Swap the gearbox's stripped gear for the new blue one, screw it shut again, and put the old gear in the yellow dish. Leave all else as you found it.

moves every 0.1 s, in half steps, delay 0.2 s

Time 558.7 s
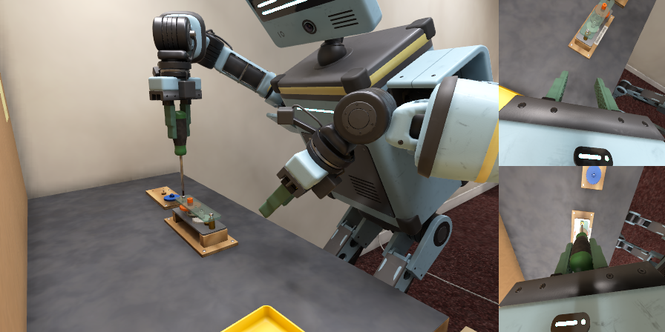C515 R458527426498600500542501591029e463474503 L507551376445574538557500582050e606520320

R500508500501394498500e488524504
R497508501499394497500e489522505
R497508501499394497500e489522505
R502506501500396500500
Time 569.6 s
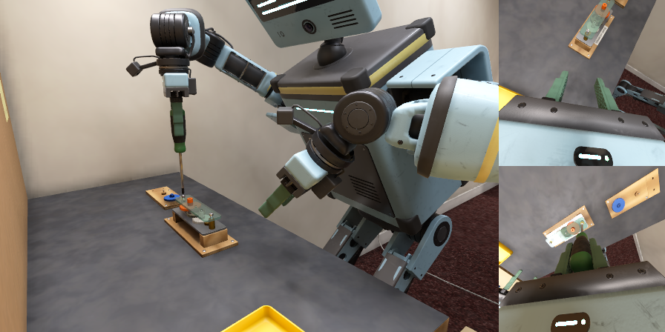C515 R458526426499600500490500599029e467468503 L507551376445574538557500582050e606520320

R500498500500602500500
R500498500500596500500e522472495
R500500500500560500500
hold
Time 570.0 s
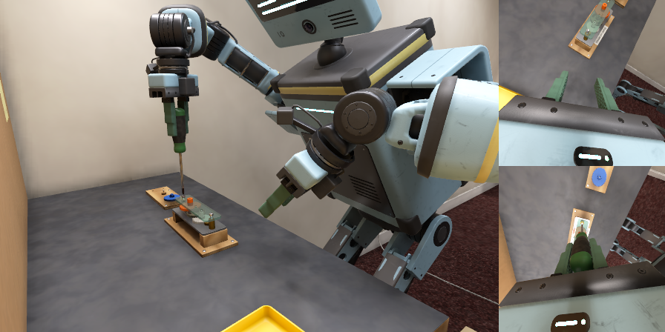C515 R458526426499600501563500578029e471463501 L507551376445574538557500582050e606520320

R500500500500504500500
hold
hold
R502500501
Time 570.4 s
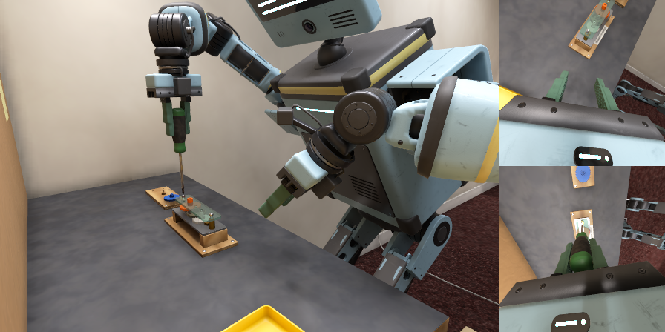C515 R458526426499600501576500564029e472462501 L507551376445574538557500582050e606520320

Re491510506
R500508500
R501518503500492500500e481524507
R499512502500456500500e469542511
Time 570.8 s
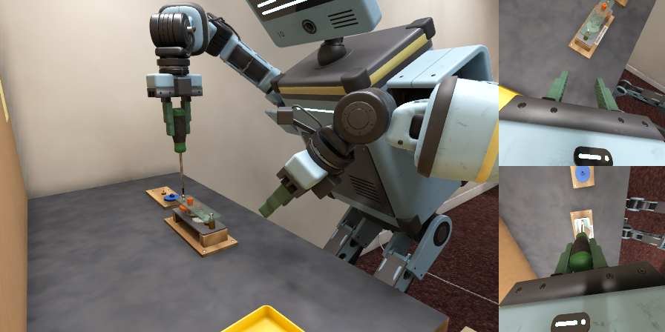C515 R458526426499600501576500565029e470463501 L507551376445574538557500582050e606520320

R502506501500416500500
R498506499501398498500
R498506499501394498500
R502506501500394500500
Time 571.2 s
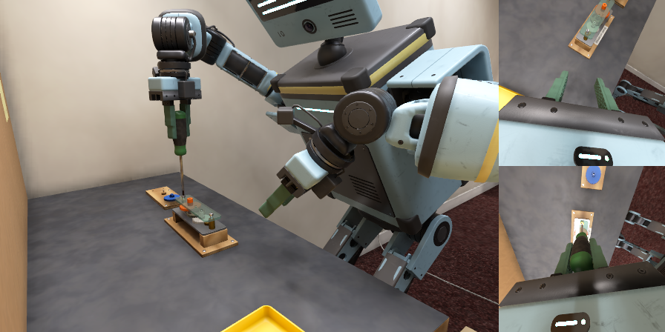C515 R459527426498600500542501591029e465471503 L507551376445574538557500582050e606520320

R502506501500394500500
R500506500501394498500
R500506500501394498500e489522502
R500506500501394498500
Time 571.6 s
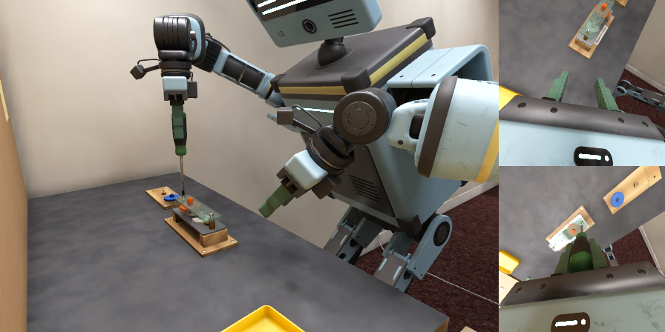C515 R459527426498600500465500594029e462476503 L507551376445574538557500582050e606520320

R500506500501396498500
R500506500501396498500e494514501
R500506500501394498500
R502506501500394500500
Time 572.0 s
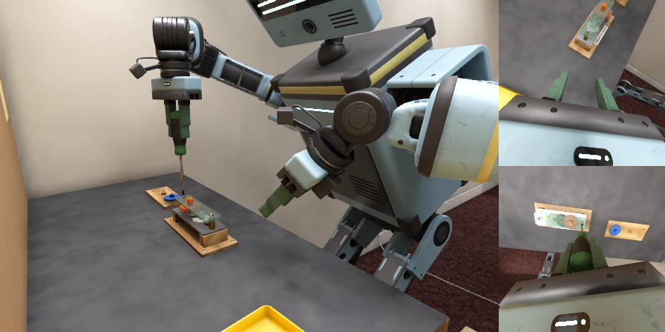C515 R458527426499600499413499549029e460480503 L507551376445574538557500582050e606520320

R502506501500394500500e493518500
R500506500501394498500
R500506500501394498500
R500506500501394498500
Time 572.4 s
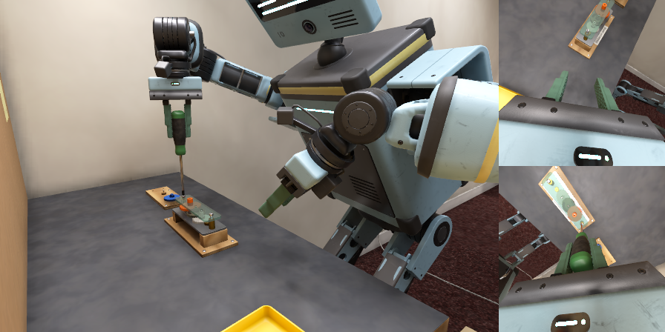C515 R459527426499600499407499463029e459484503 L507551376445574538557500582050e606520320

R500506500501394498500e495516497
R500506500501394498500
R502506501500392500500
R502506501500394500500
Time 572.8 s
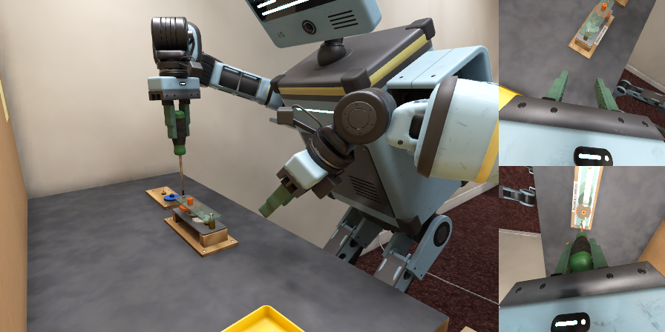C515 R458527426500600499462499408029e458487502 L507551376445574538557500582050e606520320

R500506500501394498500
R500506500501394498500e498510496
R500506500501402498500
R502506501500438500500
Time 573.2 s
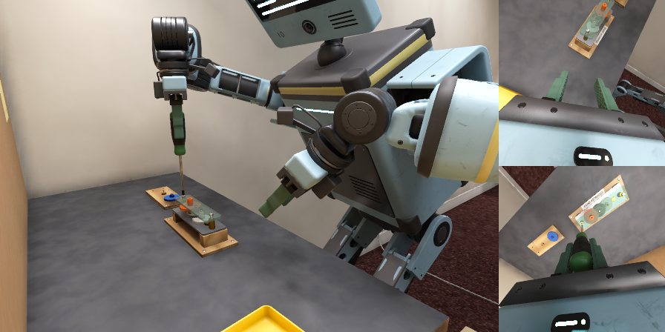C515 R458527426500600500540500408029e457490502 L507551376445574538557500582050e606520320

hold
R500506500501496498500
hold
hold
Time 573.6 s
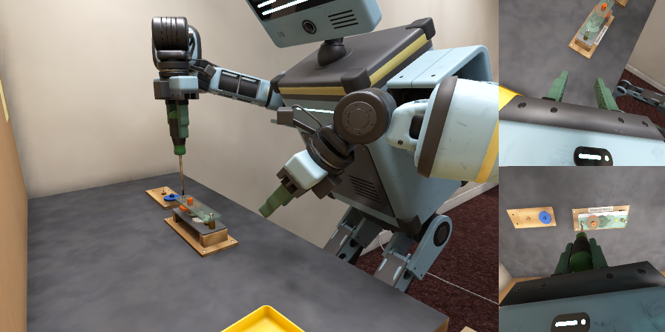C515 R458527427500600500570500429029e457491501 L507551376445574538557500582050e606520320

R500498500
R500490500501506498500e506478502
R502488501500544500500e509464504
R500492500500584500500e508470506
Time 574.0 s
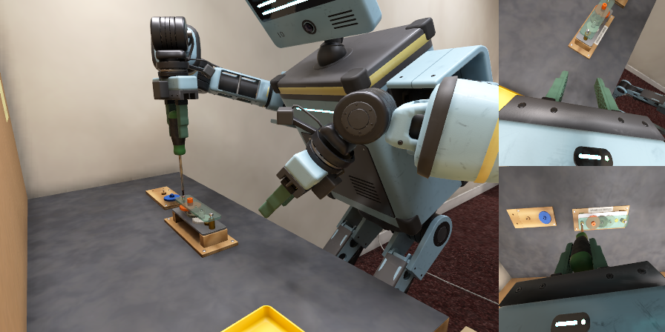C515 R458526427501600500569499428029e457489501 L507551375445574538557500582050e606520320

R501498498500600500500e507480504
R501500498500602500500
R501500498500602500500
R500498500498604499500
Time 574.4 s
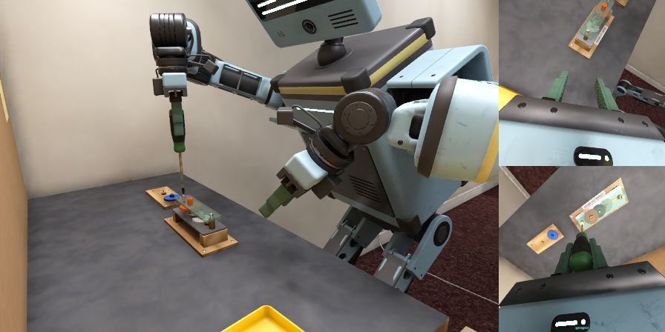C515 R458526426501600500516500401029e459485502 L507551376445574538557500582050e606520320

R500498500500606500500e508478506
R500500500500604500500
R501500498500604500500
R500500500500606500500
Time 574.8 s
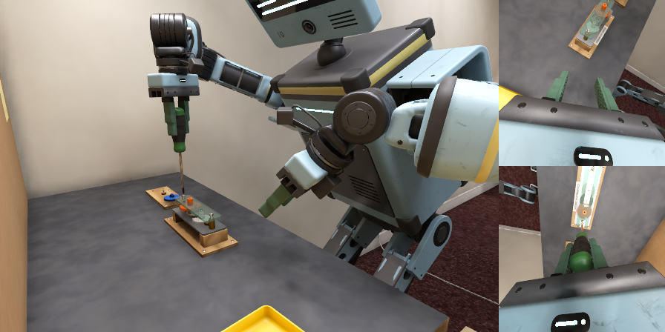C515 R458526426501600499440500420029e460481503 L507551376445574538557500582050e606520320

R498498499500604500500
R500500500500604500500
R500500500500604500500
R500498500500604500500
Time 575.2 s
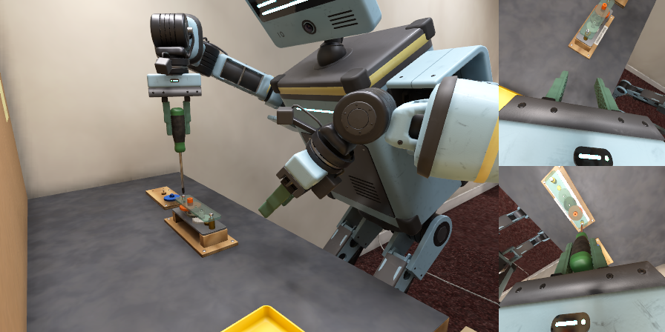C515 R458526426500600499400500497029e462477503 L507551376445574538557500582050e606520320

R498498499500604500500e513476502
R502498501499604502500
R499500502500606500500
R499500502498604499500
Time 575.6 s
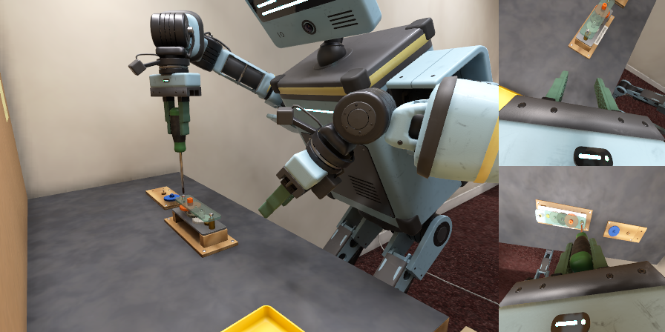C515 R458526426499600499428500569029e464472503 L507551376445574538557500582050e606520320

R498500499500604500500e518472498
R502500501500604500500
R503498499500604500500
R500498500500604500500
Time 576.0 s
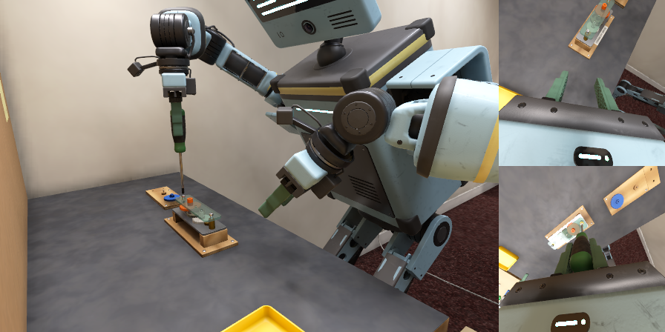C515 R458526426499600500489500599029e467468503 L507551376445574538557500582050e606520320

R500500500500602500500e522472493
R500500500500596500500e515480496
R500498500500562500500
hold
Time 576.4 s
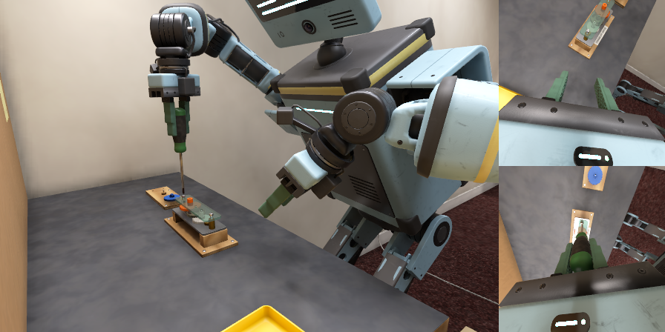C515 R458526426499600501569500572029e471462501 L507551375445574538557500582050e606520320

hold
R500500500500500500500
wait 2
R500508500
R500516500500496500500e485520504
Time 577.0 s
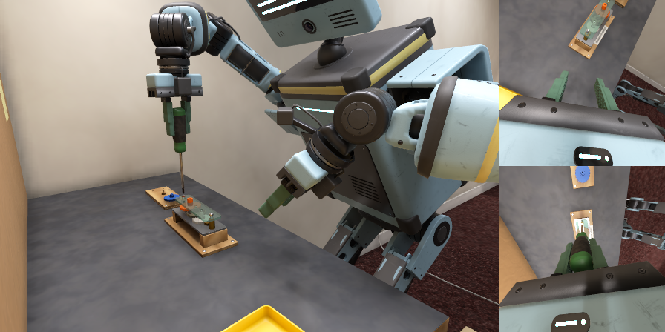C515 R458526426499600501576500565029e472462501 L507551376445574538557500582050e606520320

R500512500500460500500e465548510
R500506500500418500500e462554511
R497506501499400497500
R497506501499396497500
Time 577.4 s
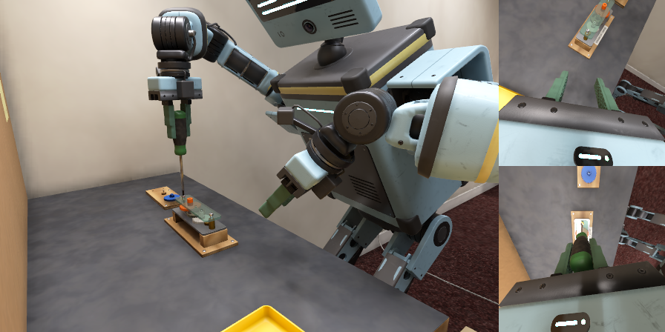C515 R458527426499600501553500585029e466469502 L507551376445574538557500582050e606520320

R500506500500394500500
R500506500500394500500
R500506500500394500500e489520502
R500506500500394500500
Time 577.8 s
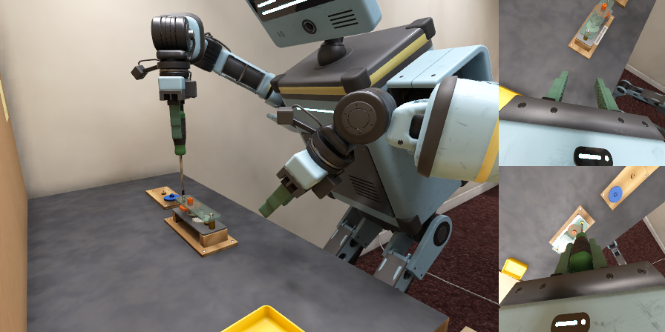C515 R458527426499600500476500597029e463475503 L507551376445574538557500582050e606520320

R500506500500394500500
R500506500500394500500
R500506500500396500500e494514501
R500506500500394500500
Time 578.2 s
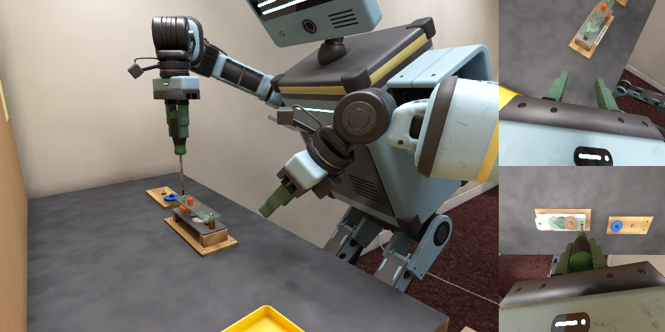C515 R458527426499600499414500551029e460480503 L507551376445574538557500582050e606520320

R500506500500394500500e494514498
R500506500500394500500
R500506500500394500500
R500506500500394500500
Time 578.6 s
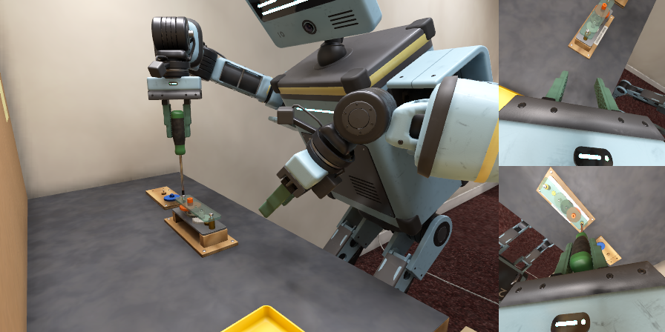C515 R458527426500600499403499474029e459482503 L507551376445574538557500582050e606520320

R500506500500394500500
R500506500500394500500e495516497
R500506500500394500500
R500506500500394500500
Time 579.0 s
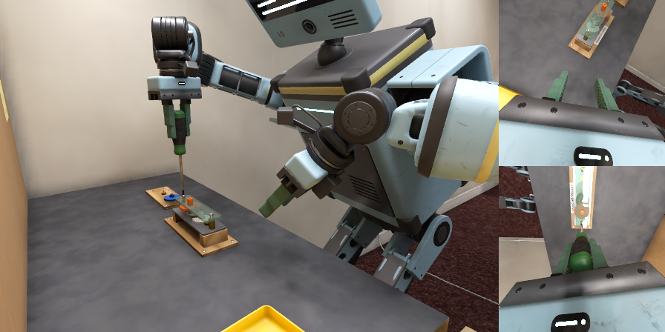C515 R458527426500600499443499418029e458486503 L507551376445574538557500582050e606520320

R500506500500394500500
R498506499501394498500e496516495
R500506500500394500500
R500506500500398500500
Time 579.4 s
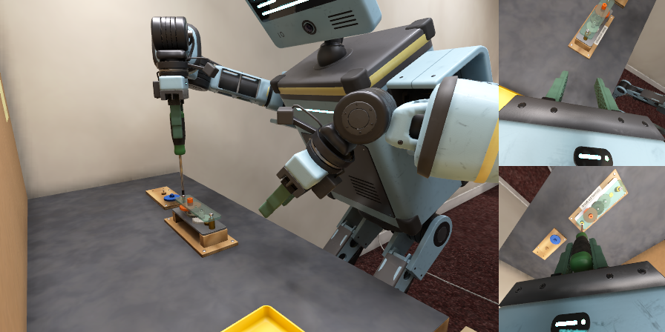C515 R458527426500600499519499402029e457489502 L507551376445574538557500582050e606520320

R500506500500434500500
hold
hold
R498506499501498498500
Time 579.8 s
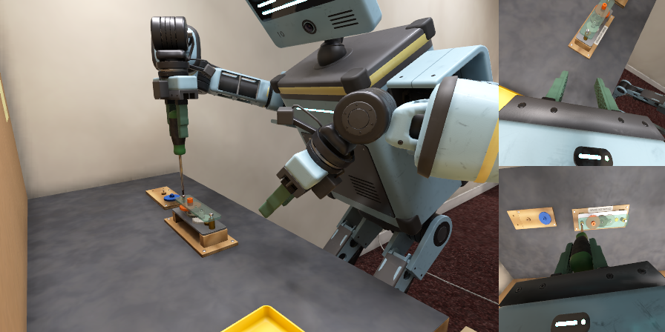C515 R458527427500600500570500429029e457492501 L507551376445574538557500582050e606520320

hold
hold
R501496498e503488502
R500488500500508500500e508470503
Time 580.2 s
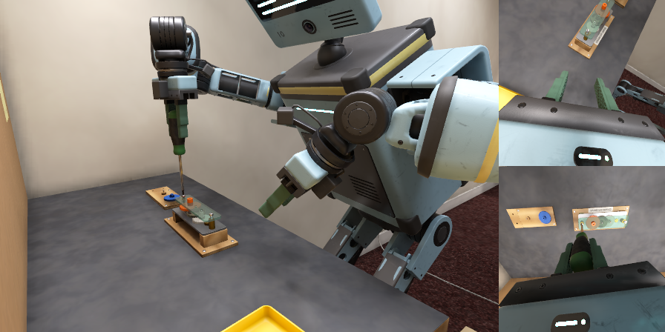C515 R458527426501600500571499429029e457492501 L507551376445574538557500582050e606520320

R501488498500544500500e509466504
R500494500500584500500e507476504
R500498500500600500500
R500500500500604500500e506482506
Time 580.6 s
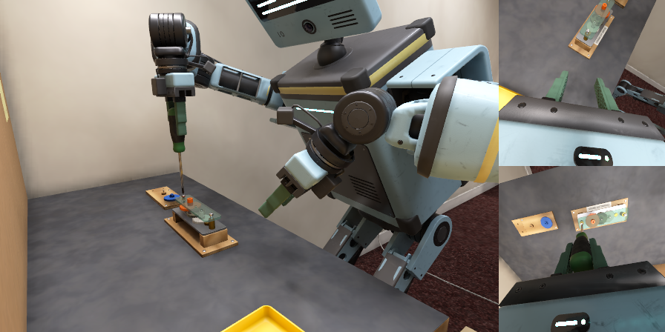C515 R458525426501600500544500410029e458486502 L507551376445574538557500582050e606520320

R501500498500604500500
R502500501500602500500
R500498500500604500500e508478506
R498498499500606500500
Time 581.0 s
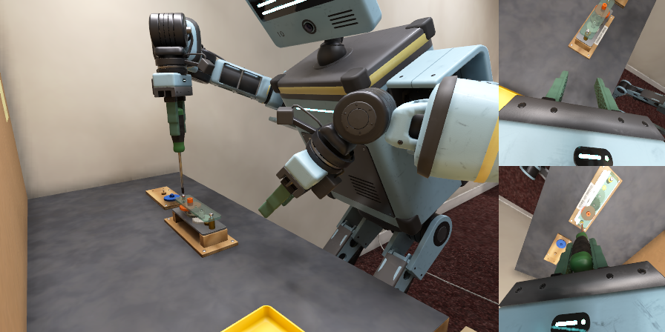C515 R458526426501600499467500406029e459483503 L507551376445574538557500582050e606520320

R501500498500604500500
R500500500500604500500
R500498500500604500500
R500500500500604500500
